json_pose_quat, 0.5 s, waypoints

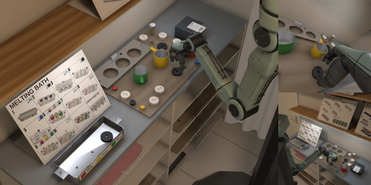R 352 -411 67, 0 0 -100, 35 -94 0, 63, tips 19 15 149, 31 98 150, 8 98 150, -14 49 80. Base. Camera 479 1080 1422, 3 -69 -72, -100 -4 0
{"arm": {"position": [0.352, -0.411, 0.067], "rotation": [0.001, -0.984, -0.177, 0.002], "gripper": 0.063, "thumb": [0.019, 0.015, 0.149], "index": [0.031, 0.098, 0.150], "middle": [0.008, 0.098, 0.150], "ring": [-0.014, 0.049, 0.080]}, "base": [0.000, 0.000, 0.000]}

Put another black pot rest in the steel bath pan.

{"arm": {"position": [0.352, -0.411, 0.025], "rotation": [-0.001, -0.984, -0.177, 0.001], "gripper": 0.064, "index": [0.031, 0.097, 0.150], "middle": [0.008, 0.097, 0.150]}}
